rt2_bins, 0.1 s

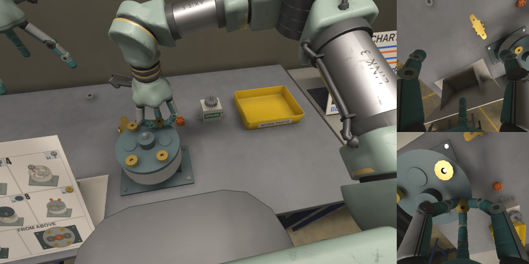R 461 27 169, 0 0 -100, 60 -80 0, 21, tips 0 -18 145, 15 10 145, -16 9 146. L 554 287 308, 0 0 -100, 0 -100 0, 142, tips 0 82 147, 71 -41 147, -71 -41 147. Camera 101 -13 568, 60 -11 -79, -18 -98 0

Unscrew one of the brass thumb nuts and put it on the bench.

0 128 128 128 128 128 171 244 128 128 128 128 128 128 128 128 128 128 128 128 128 128 128 0 128 128 128 128 128 128 128 128 128
